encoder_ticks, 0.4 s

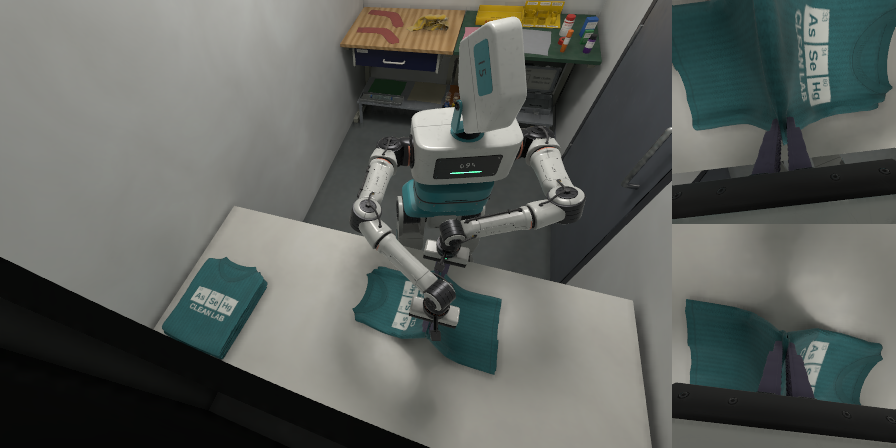R joints 98 21 -104 63 -78 83 -122, 584 -154 143, 0 0 -100, -31 -95 0, 7. L joints 101 -3 -101 84 102 -80 67, 396 -89 143, -1 0 -100, -31 -95 0, 9. Torso joints 371. Base. Camera 934 -316 1218, -58 -10 -81, -2 99 -11
3163,2283,862,2764,1158,2998,666,7,3194,2010,904,3002,3214,1133,2810,9,371,0,0,2048

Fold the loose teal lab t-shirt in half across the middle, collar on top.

3232,2278,890,2749,1191,3082,674,5,3269,2023,962,2998,3281,1064,2788,5,370,0,0,2048
